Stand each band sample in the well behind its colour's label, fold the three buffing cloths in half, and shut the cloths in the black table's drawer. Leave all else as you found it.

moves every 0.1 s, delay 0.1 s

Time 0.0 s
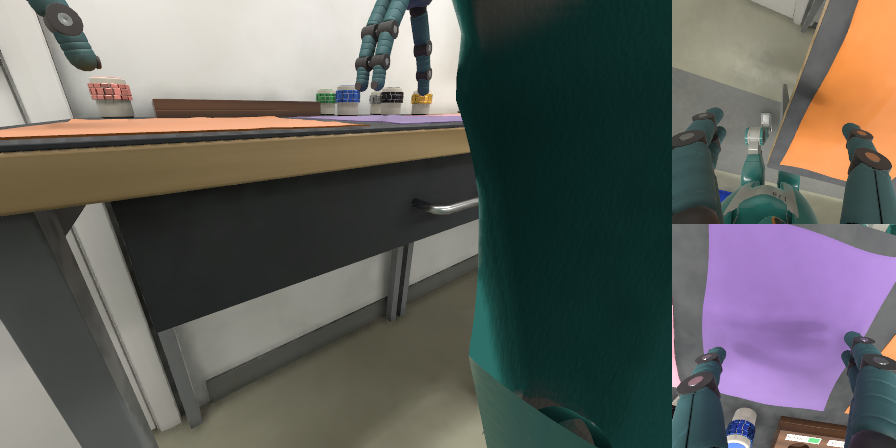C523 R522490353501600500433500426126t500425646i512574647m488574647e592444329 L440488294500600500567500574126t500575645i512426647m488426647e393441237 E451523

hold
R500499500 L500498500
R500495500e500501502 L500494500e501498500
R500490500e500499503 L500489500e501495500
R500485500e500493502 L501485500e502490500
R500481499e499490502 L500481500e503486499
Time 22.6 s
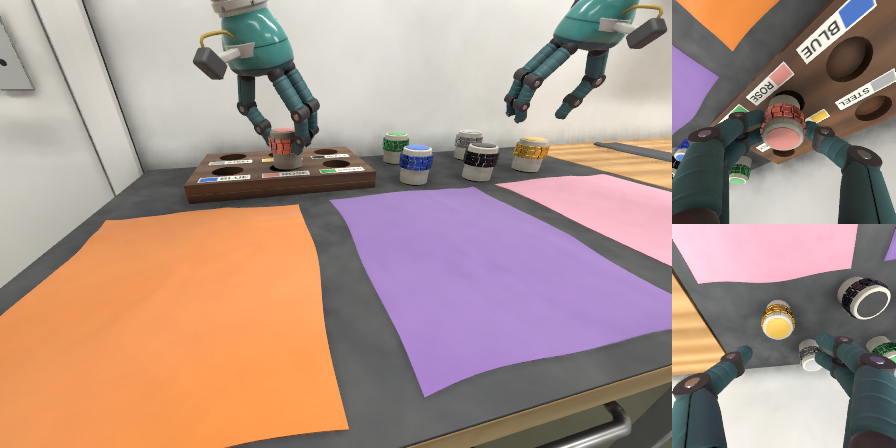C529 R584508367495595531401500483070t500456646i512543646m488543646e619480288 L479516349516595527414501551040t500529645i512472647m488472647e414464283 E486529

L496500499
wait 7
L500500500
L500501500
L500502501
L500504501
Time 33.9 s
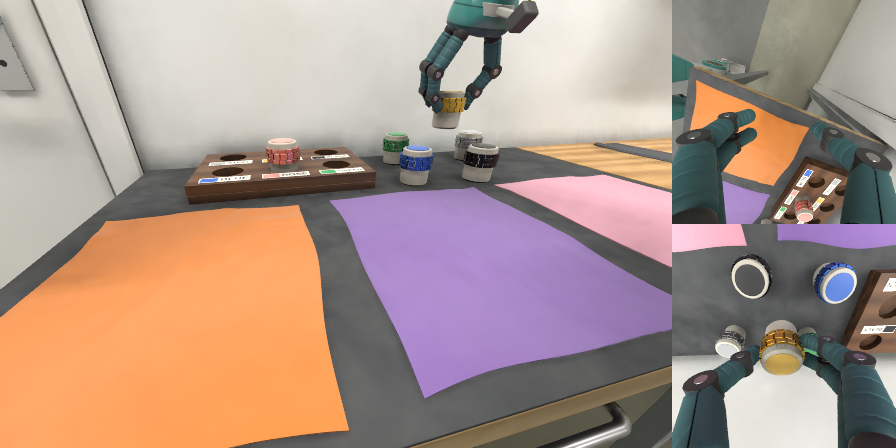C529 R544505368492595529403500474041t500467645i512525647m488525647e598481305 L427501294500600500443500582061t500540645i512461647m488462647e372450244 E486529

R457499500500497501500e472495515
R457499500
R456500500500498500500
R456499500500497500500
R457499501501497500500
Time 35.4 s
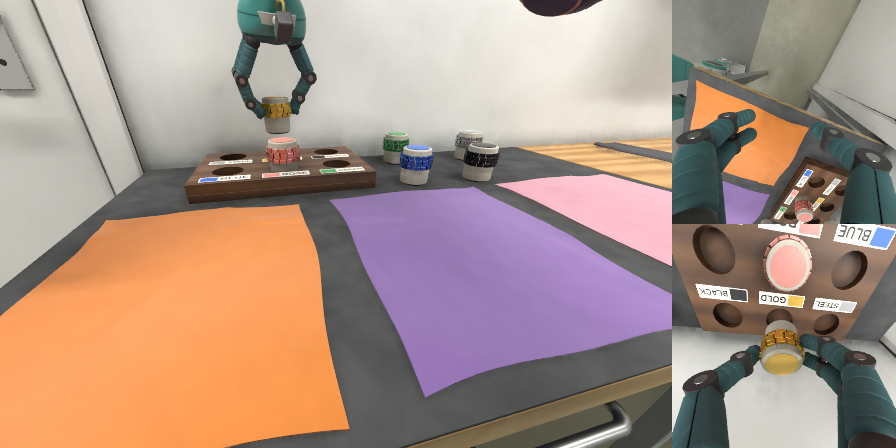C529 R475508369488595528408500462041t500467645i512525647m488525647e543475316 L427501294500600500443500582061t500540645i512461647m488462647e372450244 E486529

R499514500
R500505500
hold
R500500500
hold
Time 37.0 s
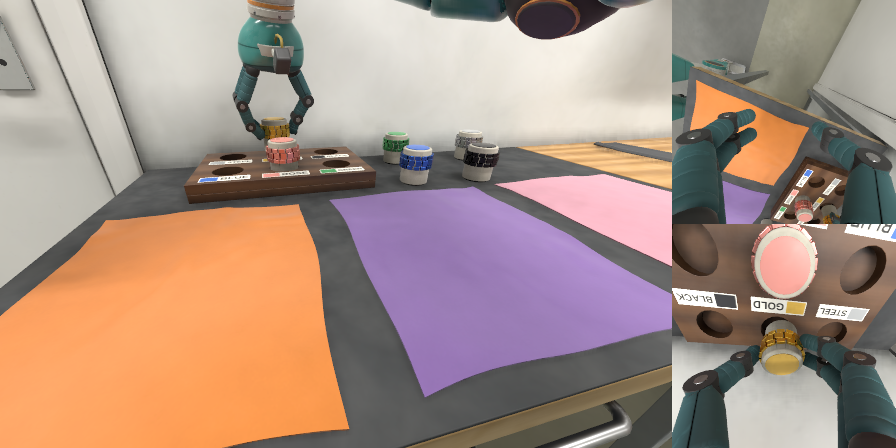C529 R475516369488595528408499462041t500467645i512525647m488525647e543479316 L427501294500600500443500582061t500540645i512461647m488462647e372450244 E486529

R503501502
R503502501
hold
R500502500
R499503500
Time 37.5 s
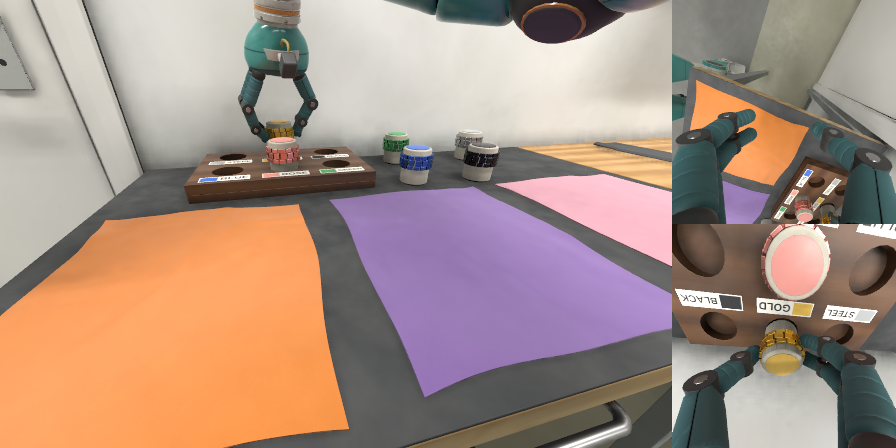C529 R477517370488595528408499462041t500467645i512525647m488525647e545479316 L427501294500600500443500582061t500540645i512461647m488462647e372450244 E486529

R500504500
R500504500
R500504500
R500504500
R500504500
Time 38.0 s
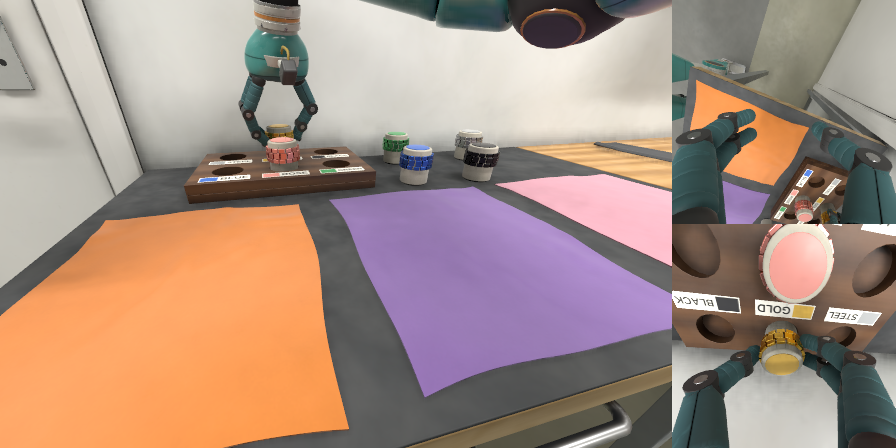C529 R476519370488595528408499462041t500467645i512525647m488525647e545480315 L427501294500600500443500582061t500540645i512461647m488462647e372450244 E486529

R500504499
R500504499
R500503500
R500502500
hold
hold
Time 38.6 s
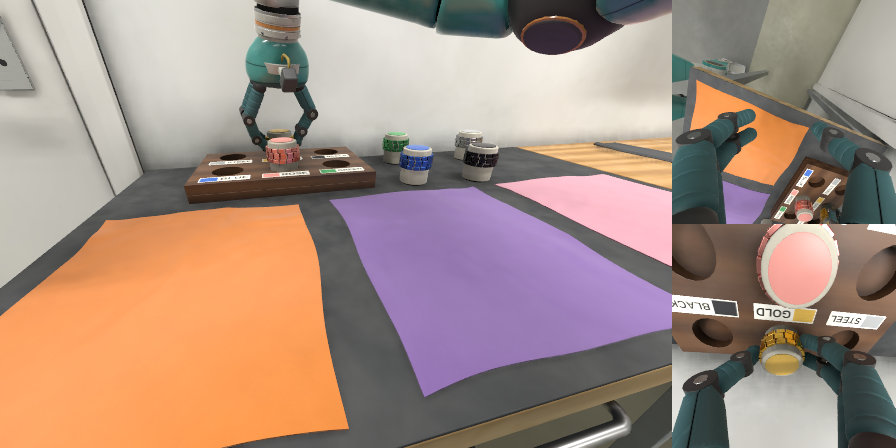C529 R476521370488595528408499462041t500467645i512524646m488525646e545481315 L427501294500600500443500582061t500540645i512461647m488462647e372450244 E486529

R500500500
hold
hold
hold
R500500500
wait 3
Rt500510498i500492498m500491498
Rt500503499i500497499m500497499
Rt500499500i500501500m500501500
Rt500498500i500502500m500502500
Rt500497500i500504500m500504500
Rt500496500i500504500m500504500
Rt500490500i500514500m500514500
Rt500493500
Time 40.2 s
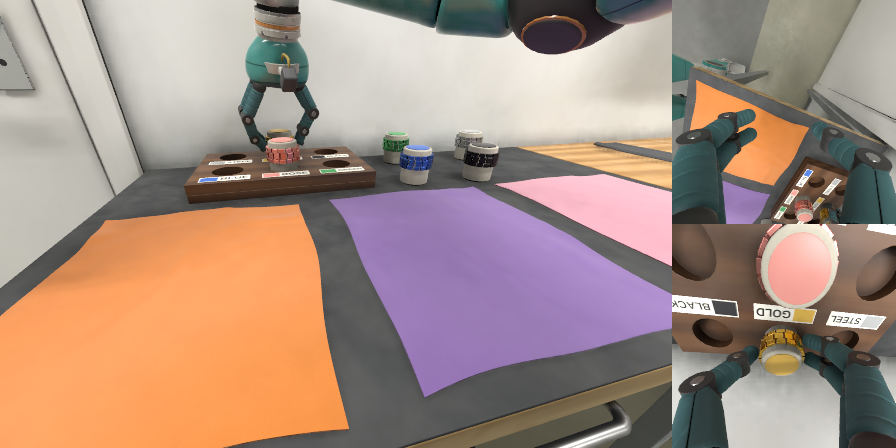C529 R476521370488595528408499462050t500462645i512529647m488530647e545481315 L427501294500600500443500582061t500540645i512461647m488462647e372450244 E486529

Rt500497500
Rm500504500
hold
hold
R500497500
R500491500
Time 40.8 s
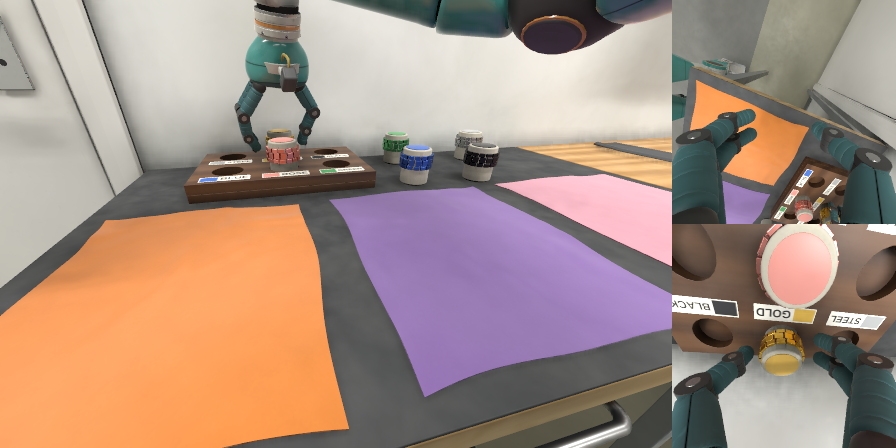C529 R476520370488595528408499462066t500458646i512540647m488541647e545481315 L427501294500600500443500582061t500540645i512461647m488462647e372450244 E486529

R501481500
R503473501
R515471504
R529477505
R539488507500502500500
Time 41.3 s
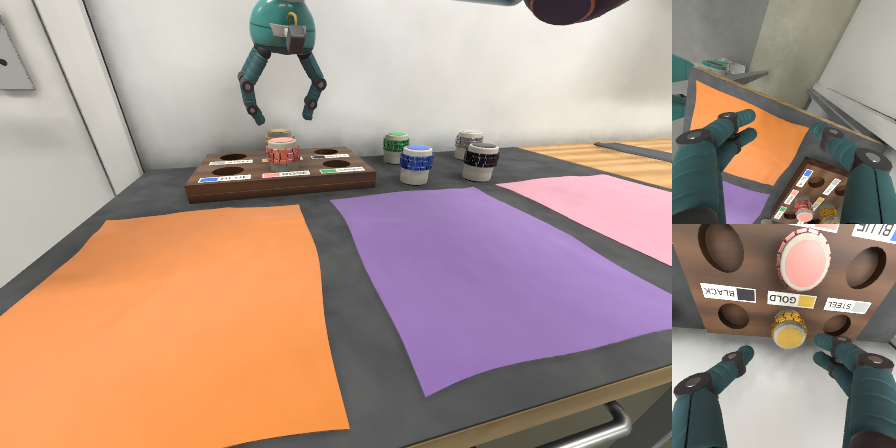C529 R481509371488595529408499462066t500458646i512540647m488541647e547476317 L427501294500600500443500582061t500540645i512461647m488462647e372450244 E486529

R542497508500504500500
R543501508500504499500
R543500508500504499500
R543500509500504500500
R543501508500503500500
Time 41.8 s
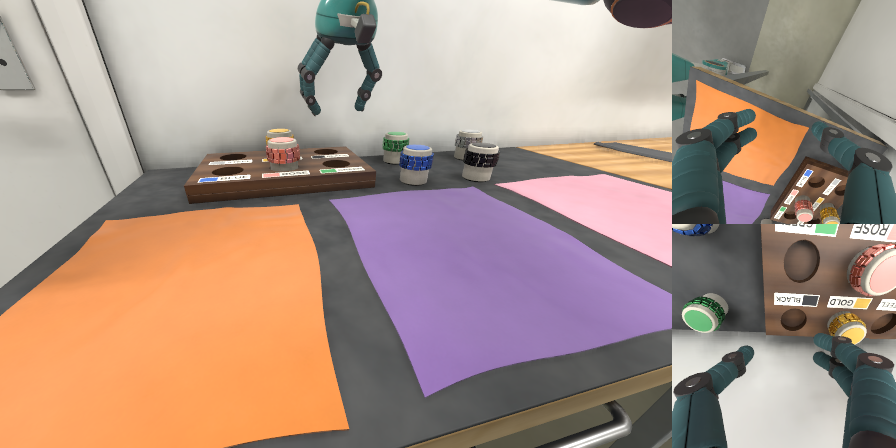C529 R504507375490595529405500468066t500458646i512540647m488541647e564476317 L427501294500600500443500582061t500540645i512461647m488462647e372450244 E486529

R542501508500503500500
R543500508500504500500
R543500508500504500500
R543501508500503499500
R542501509499503500500
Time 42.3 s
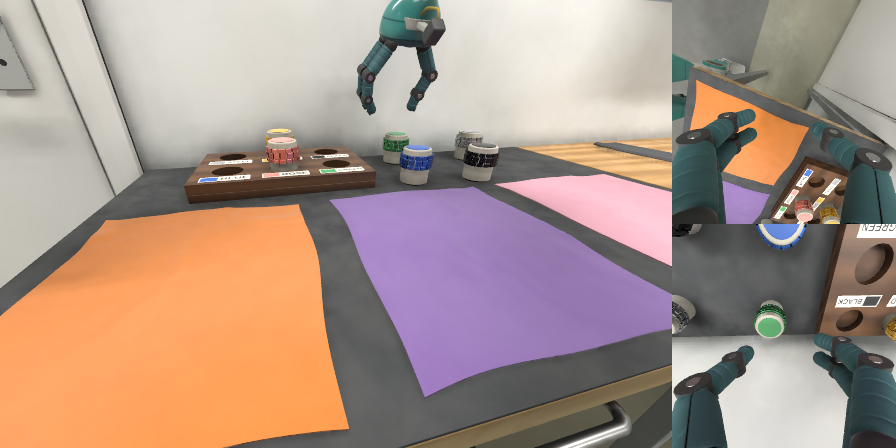C529 R528507379492595530403500474066t500458646i512540647m488541647e581477314 L427501294500600500443500582061t500540645i512461647m488462647e372450244 E486529

R543501509499504500500
R543501508500504500500
R543502508500504500500
R543502508500504500500
R542503508500504499500
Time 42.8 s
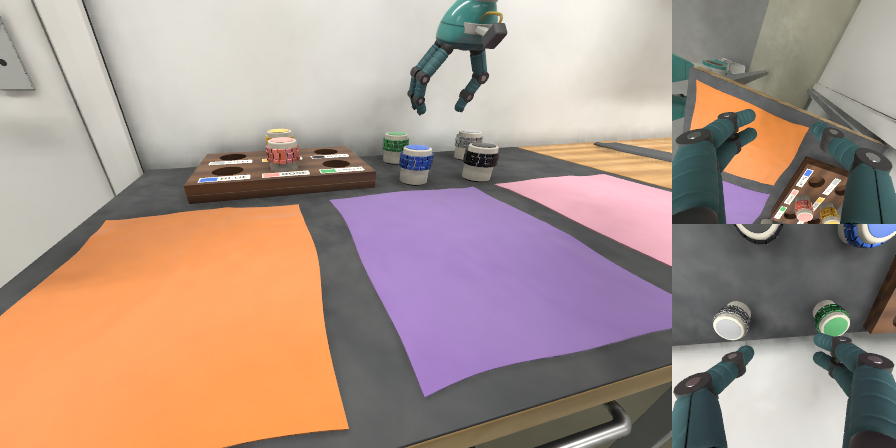C529 R551507384494595530402500481066t500458646i512540647m488541647e594475309 L427501294500600500443500582061t500540645i512461647m488462647e372450244 E486529

R538513507
R532523506501501500500
R519530504
R506530501
R500524500
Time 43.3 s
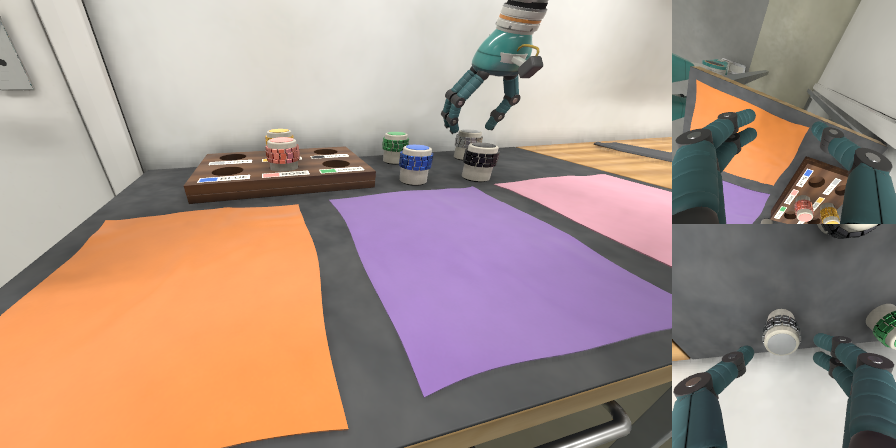C529 R567518386495595531401500484066t500458646i512540647m488541647e602477304 L427501294500600500443500582061t500540645i512461647m488462647e372450244 E486529

R499515500
R500506500
hold
hold
R499500500
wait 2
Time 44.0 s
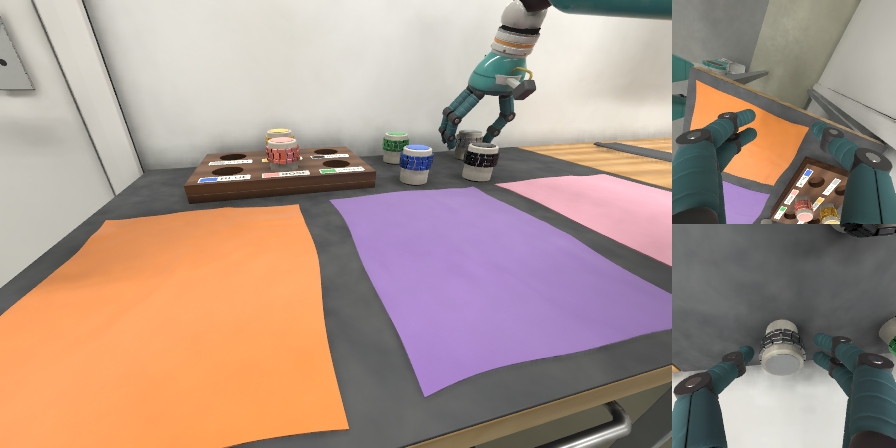C529 R567523386495595531401500484066t500458646i512540647m488541647e602480303 L427501294500600500443500582061t500540645i512461647m488462647e372450244 E486529

Rt500505500i500495500m500495500
hold
Rt500505500i500495500m500495500
Rt500505500i500495500m500495500
Rt500505500i500495500m500495500
Rt500505500i500495500m500495500
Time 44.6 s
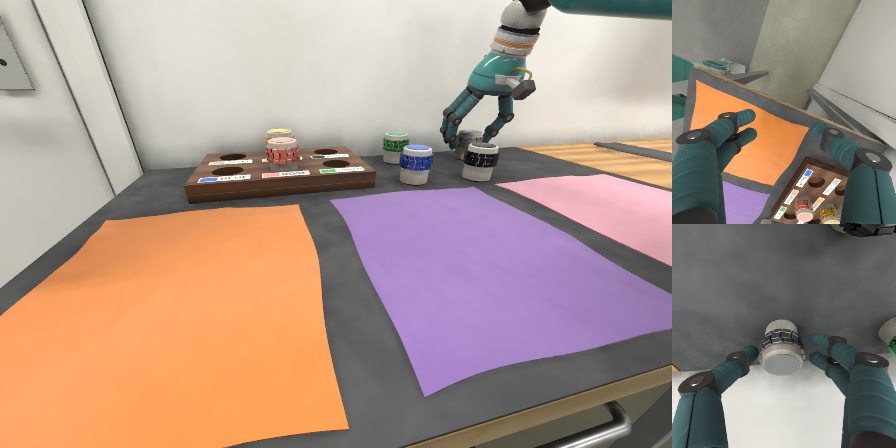C529 R567523386495595531401500484055t500463646i512535647m488536647e602480303 L427501294500600500443500582061t500540645i512461647m488462647e372450244 E486529

Rt500505500i500495500m500495500
Rt500500499i500495500m500495500
Rt500499500i500495500m500495500
Ri500495500m500495500
Ri500495500m500495500
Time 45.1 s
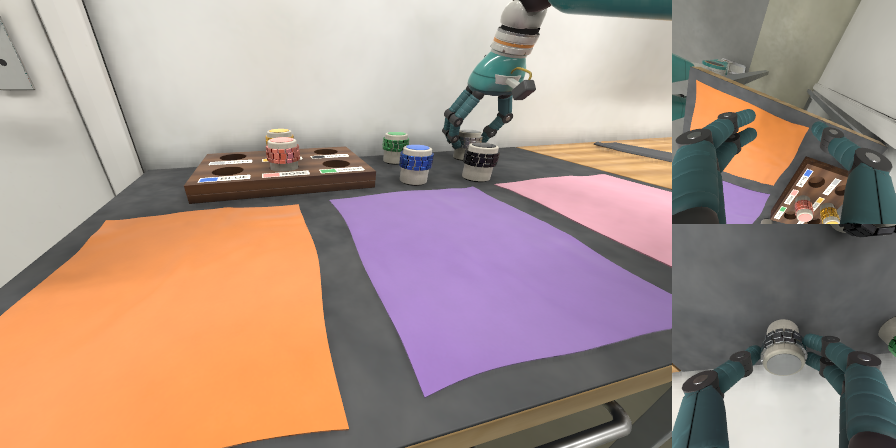C529 R567523386495595531401500483045t500467645i512529647m488529647e602480303 L427501294500600500443500582061t500540645i512461647m488462647e372450244 E486529

Ri500501500m500494500
Rt500503499i500498499m500498499
Rt500508498i500495498m500496498
Rt500514497i500490498m500492497
Rt500514497i500490498m500490497
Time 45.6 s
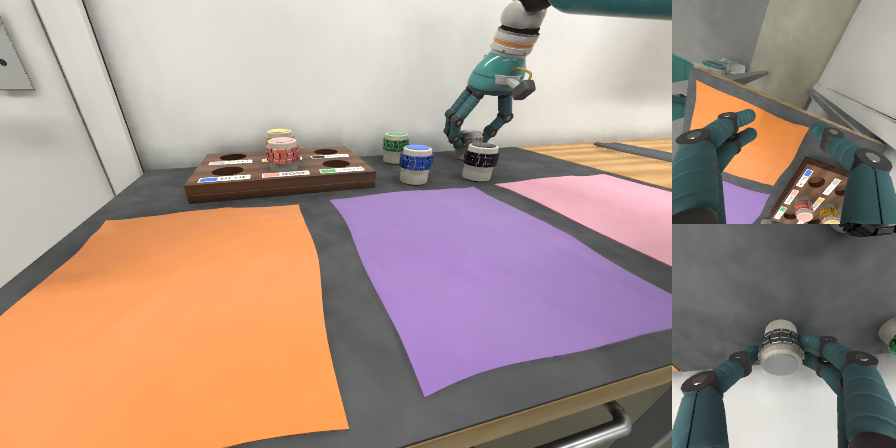C529 R567523386495595531401500483043t500466645i512526646m488525647e602480303 L427501294500600500443500582061t500540645i512461647m488462647e372450244 E486529

hold
Rt500513497i500490497
hold
hold
R500495500
R500489500
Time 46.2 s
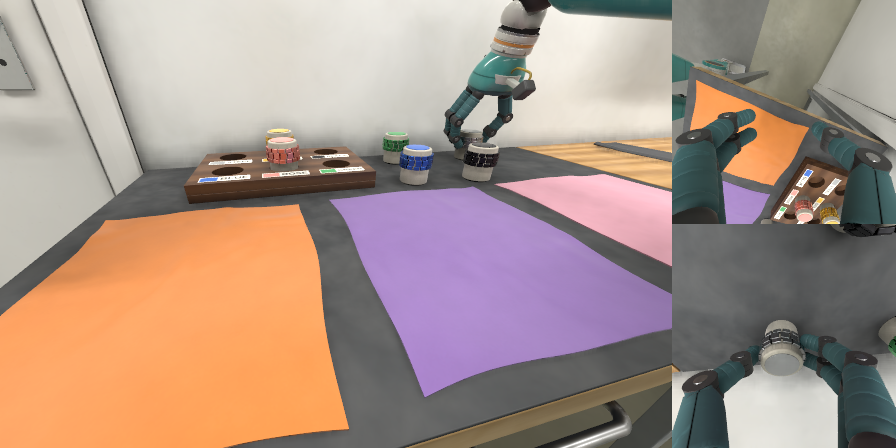C529 R567523386495595531401500484041t500467645i512525646m488525646e602480303 L427501294500600500443500582061t500540645i512461647m488462647e372450244 E486529

R500478500
R499469500
R492463499499499500500
R483464497499498500500
R470474494500497500500
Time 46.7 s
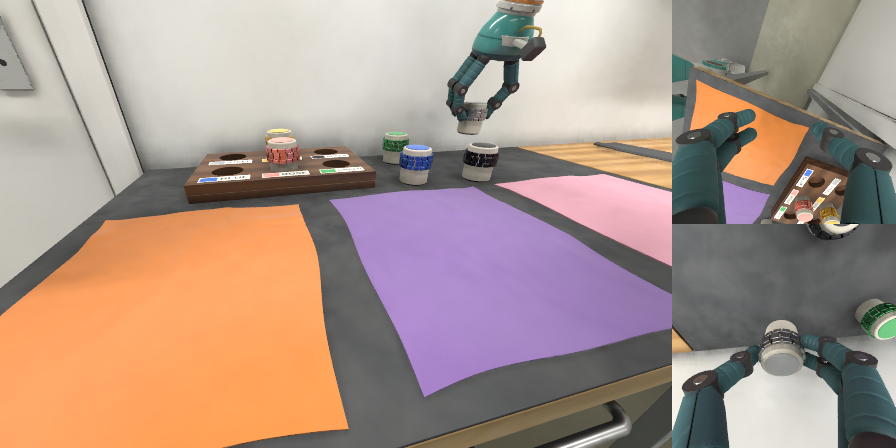C529 R565508386495595530401500483041t500467645i512525646m488525646e601475305 L427501294500600500443500582061t500540645i512461647m488462647e372450244 E486529

R462486492500497500500
R457494492500497500500
R456498492500497500500
R456500491499496500500
R456499491500496500500
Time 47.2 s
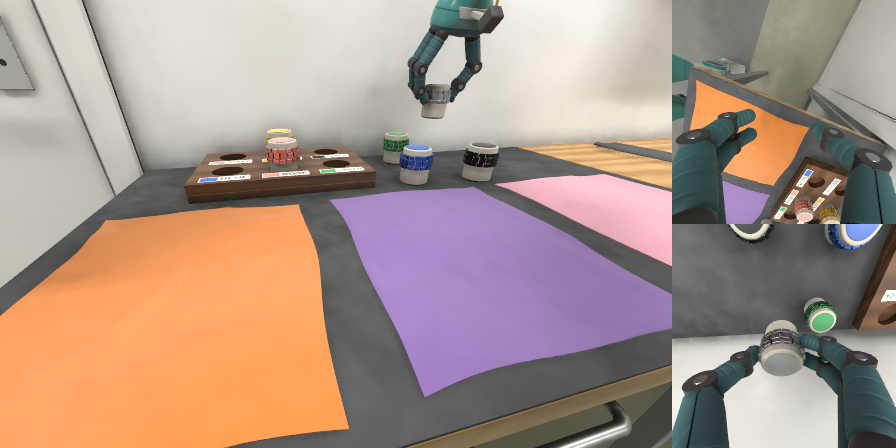C529 R543503382493595530403500477041t500467645i512525646m488525646e592473310 L427501294500600500443500582061t500540645i512461647m488462647e372450244 E486529

R456499492500497500500
R456499491500497501500
R456499491500497501500
R456500491500497500500e469504508
R455499492500497500500
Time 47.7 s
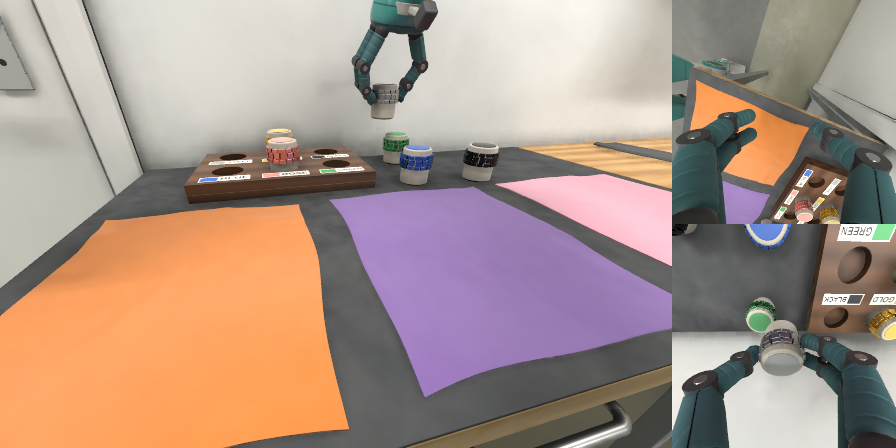C529 R519503377491595529404499471041t500467645i512525646m488525646e578474315 L427501294500600500443500582061t500540645i512461647m488462647e372450244 E486529

R456500492500497500500
R457499492500497500500
R456500491500497500500
R457499491500497500500
R456499491500497500500
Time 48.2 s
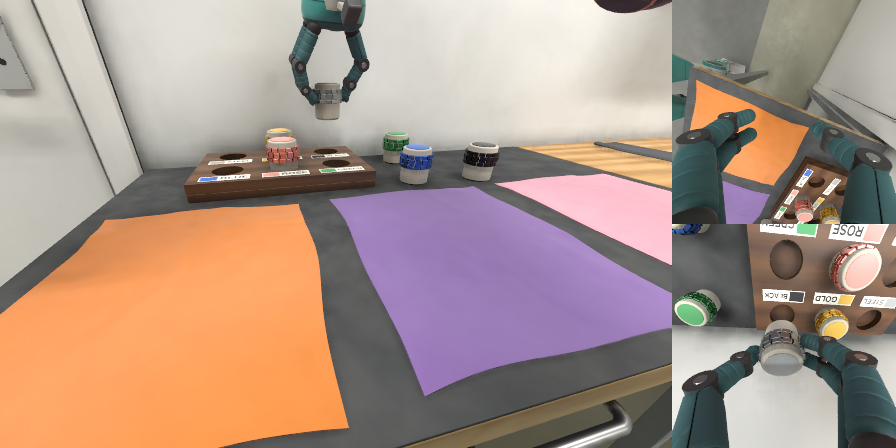C529 R491507375490595529406500467041t500467645i512525646m488525646e556478319 L423504297500600500444500583061t500540645i512461647m488462647e367454248 E486529

R456499491500497501500
R456500491500497501500
R456500492501497500500
R456501492501496500500
R459507491
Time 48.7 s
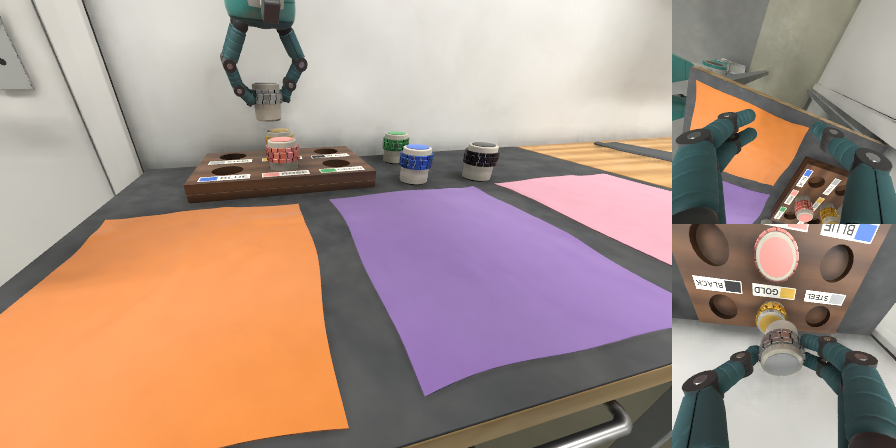C529 R467507371488595528408500462041t500467645i512525646m488525646e536474318 L423505297500600500444500583061t500540645i512461647m488462647e367454248 E486529

R463514492500499500500
R475523495
R487527497
R496523499
R499514500500500501500
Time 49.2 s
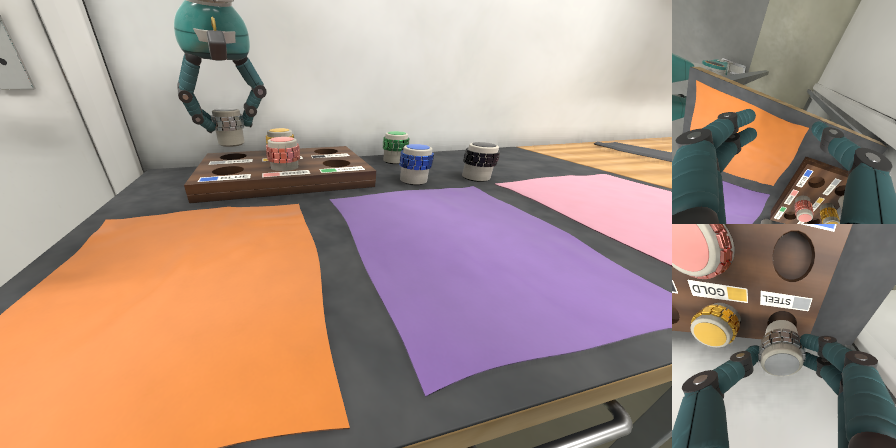C529 R453517369488595528408500460041t500467645i512525646m488525646e522475314 L423505297500600500444500583061t500540645i512461647m488462647e367454248 E486529

R500506500
hold
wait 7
R500500500
R500501500
R500502500
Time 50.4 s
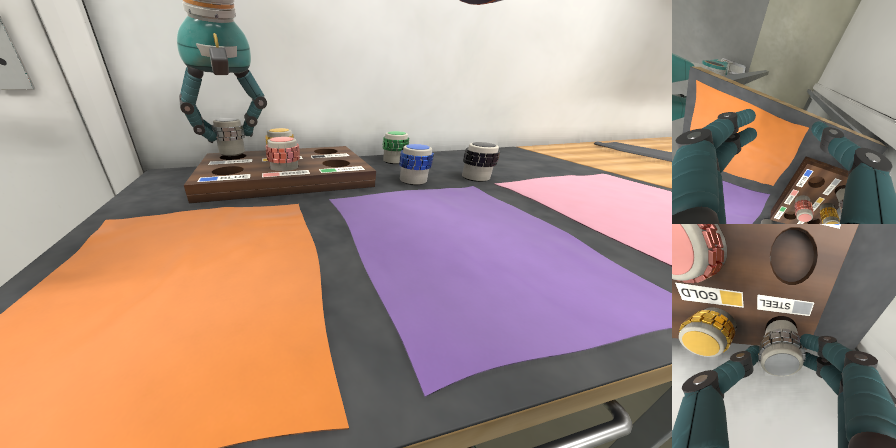C529 R453520369487595528408499460041t500467645i512525646m488525646e522477314 L423505297500600500444500583061t500540645i512461647m488462647e367454248 E486529

R500502500
R500502500
R500502500
R500502500
R500503500
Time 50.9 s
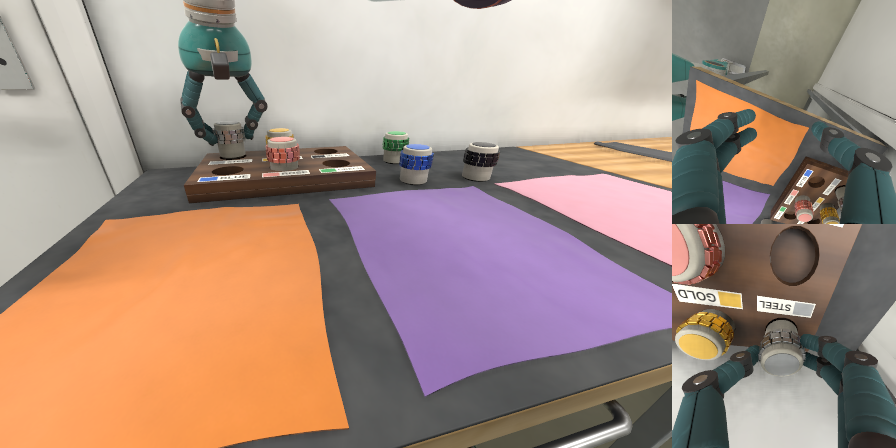C529 R453521369487595528408499460041t500467645i512525646m488525646e522478314 L423505297500600500444500583061t500540645i512461647m488462647e367454248 E486529

R500504500
R500504500
R500503500
R500503500
R500504500
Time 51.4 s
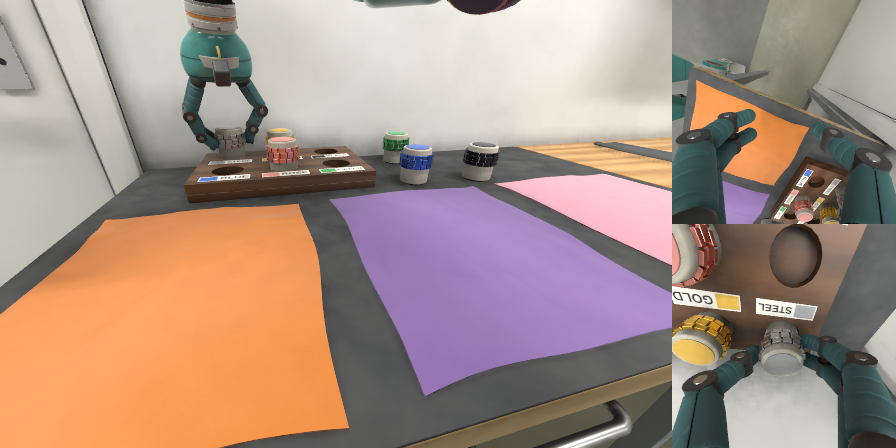C529 R453523369487595528408499460041t500467645i512525646m488525646e523479314 L423505297500600500444500583061t500540645i512461647m488462647e367454248 E486529

R500504500
R500504500
R500504500
R500503500
hold
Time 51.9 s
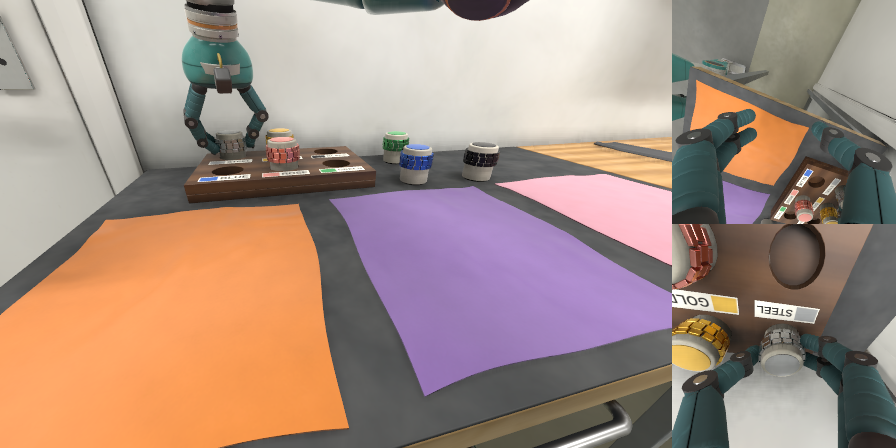C529 R453525369487595528408499460041t500468645i512525646m488525646e523480313 L423504297500600500444500583061t500540645i512461647m488462647e367454248 E486529

R500500500
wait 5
Rt500508499i500494499m500494499
Rt500501500i500499500m500499500
Rt500499500i500501500m500501500
Rt500498500i500502500m500502500
Rt500497500i500504500m500504500
Rt500494500i500509500m500509500
Rt500493500i500510500m500511500
Rt500497500m500508500
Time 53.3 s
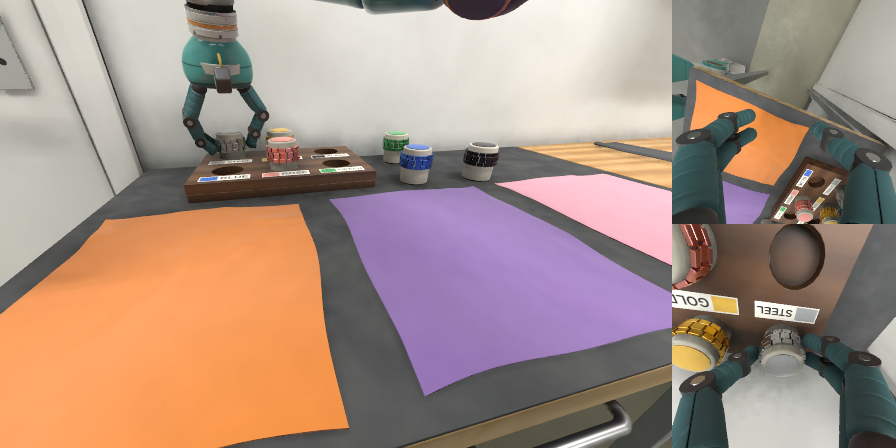C529 R453525369487595528408499460050t500463645i512530646m488530647e522480313 L423505297500600500444500583061t500540645i512461647m488462647e367454248 E486529

hold
Rt500501500
Rm500501500
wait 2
R500495499
R500489499
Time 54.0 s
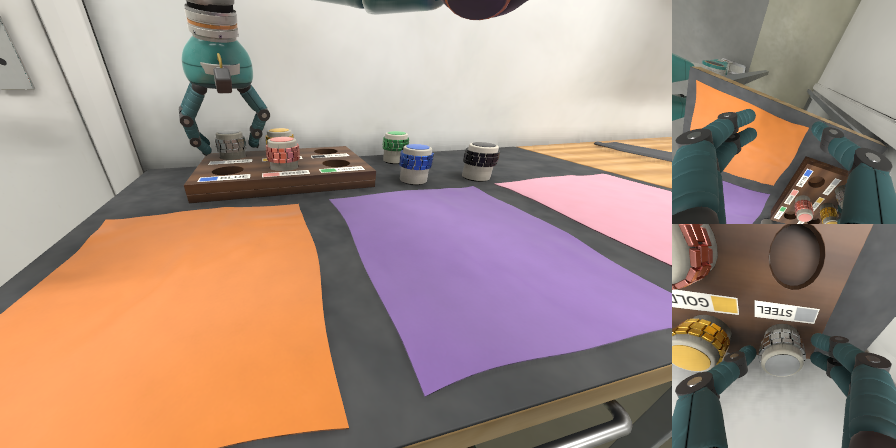C529 R453525369487595528408499460060t500460645i512537646m488538647e522480313 L423505297500600500444500583061t500540645i512461647m488462647e367454248 E486529

R501479500
R504472500
R516471499
R530477497
R539487497500501500500
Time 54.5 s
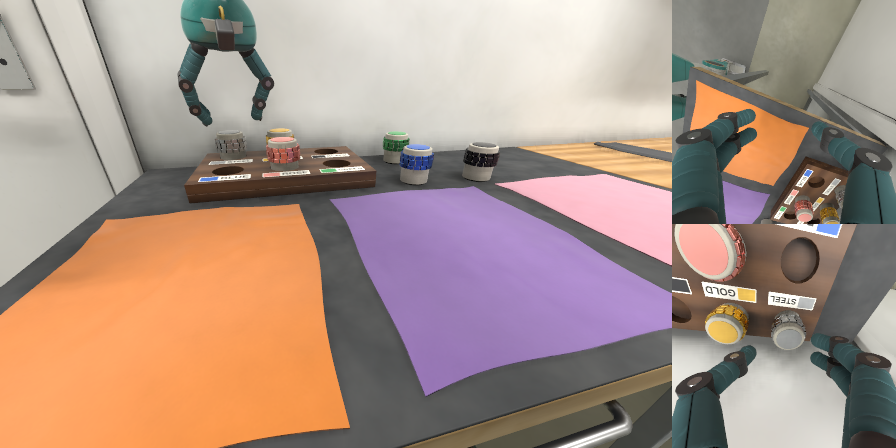C529 R458512368487595528408499460060t500460645i512537646m488538647e526475315 L423505297500600500444500583061t500540645i512461647m488462647e367454248 E486529

R543496496500502500500t500498500i500504500m500503500
R544500496500502499500
R544500496500503499500t500498500i500503500m500503500
R544500496499503500500
R544501495499502500500
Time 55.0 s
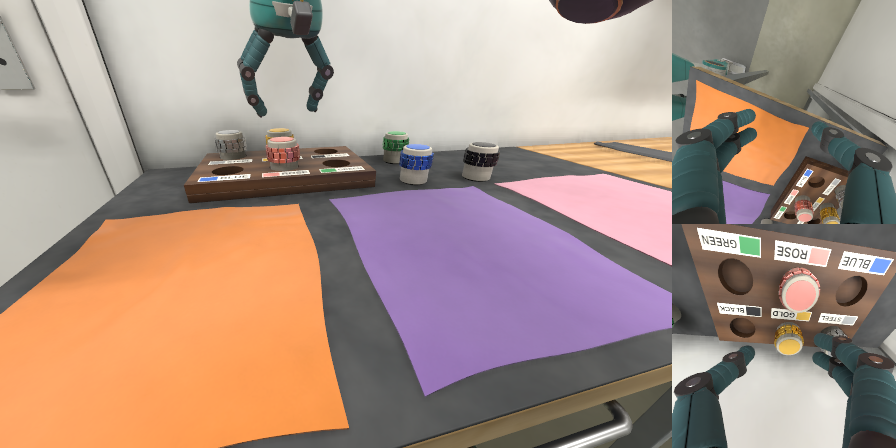C529 R481510365488595529407500464065t500459645i512541646m488540647e548479319 L423505297500600500444500583061t500540645i512461647m488462647e367454248 E486529

R544501495500502500500
R544500496500503499500
R544500496
R544501496499502500500
R544501496499503500500
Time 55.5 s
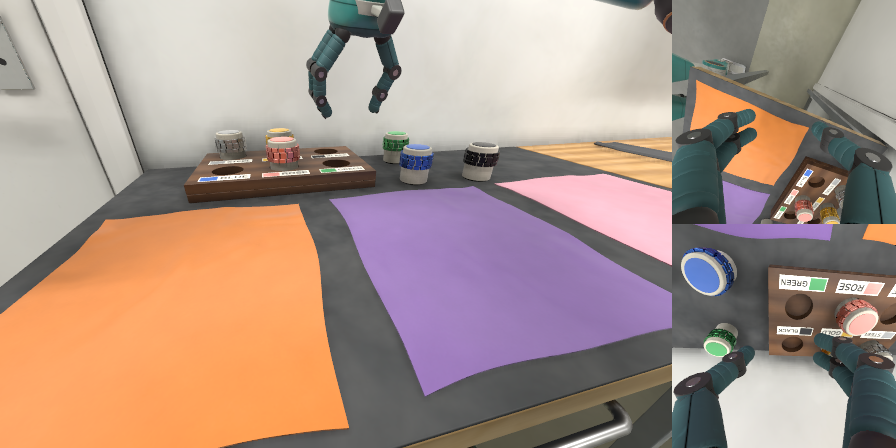C529 R505510362490595529406500467065t500458645i512541646m488541647e571482317 L423505297500600500444500583061t500540645i512461647m488462647e367454248 E486529

R544501496500503500500
R544501495500502500500
R543501495500502500500
R543501496500503499500
R543501496499503499500
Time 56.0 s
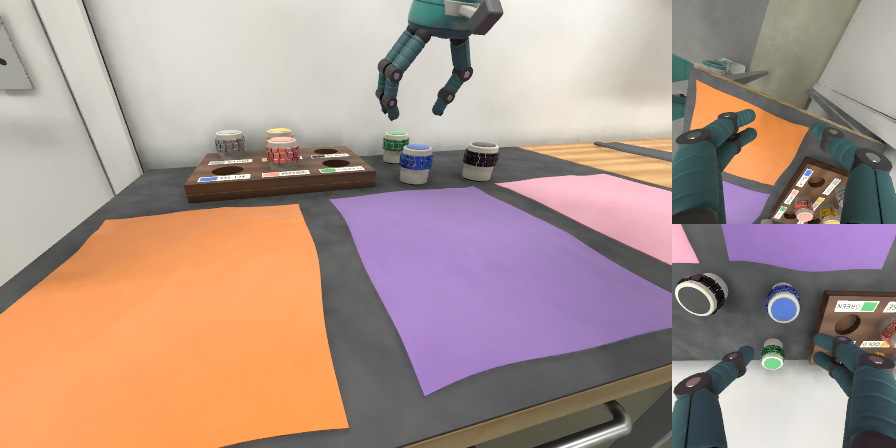C529 R529510359491595530404500472065t500458645i512541646m488541647e592482308 L423505297500600500444500583061t500540645i512461647m488462647e367454248 E486529

R544502495499503500500
R544504495500503500500
R539512496
R532522497500501500500
R519530498
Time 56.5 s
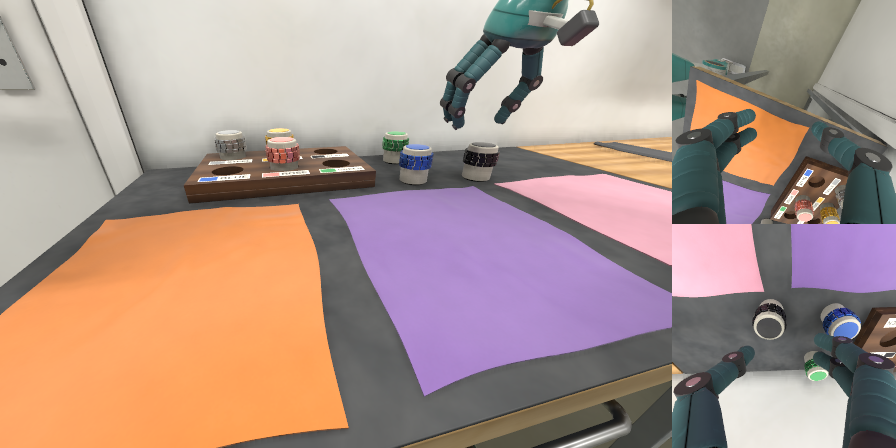C529 R552514357493595530403500476065t500458645i512541646m488541647e610479295 L423505297500600500444500583061t500540645i512461647m488462647e367454248 E486529

R507531499
R501524500
R500515500
hold
hold
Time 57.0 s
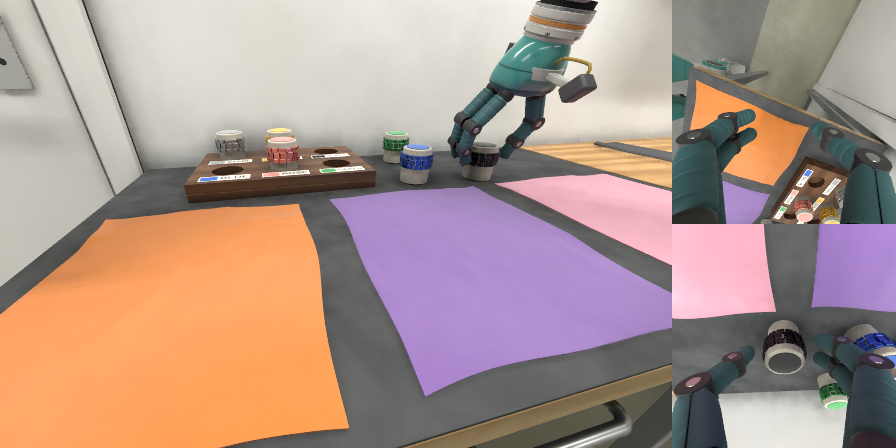C529 R555526356493595530403500476065t500458645i512541646m488541647e614482290 L423505297500600500444500583061t500540645i512461647m488462647e367454248 E486529

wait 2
Rt500504500i500496500m500496500
Rt500505500i500495500m500495500
Rt500505500i500495500m500495500
Rt500505500i500495500m500495500
Rt500505500i500495500m500495500
